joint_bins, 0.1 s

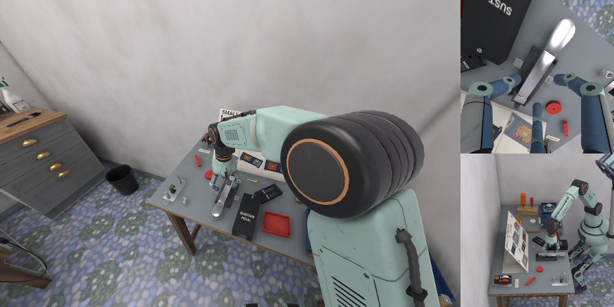R joints -26 24 88 -5 59 -42, 463 234 96, 0 0 -100, 32 95 0, 62, tips 0 -39 147, 34 19 146, -34 20 147. Torso joints 211. Base. Camera 60 211 617, 75 0 -66, 0 -100 0

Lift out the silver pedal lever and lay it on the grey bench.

127 128 127 128 128 129 112 128 128 128 128 128 128 128 128 128 128 128 128 128
